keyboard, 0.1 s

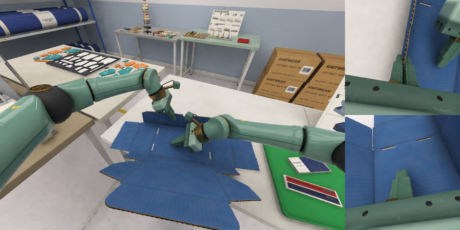R 8 470 319, -75 65 14, 17 -1 98, 0. L 6 425 428, 48 87 -11, -18 -2 -98, 3. Base. Head 7 44. Camera 1288, 0 69 72, 100 0 0

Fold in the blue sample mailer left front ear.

L> x3
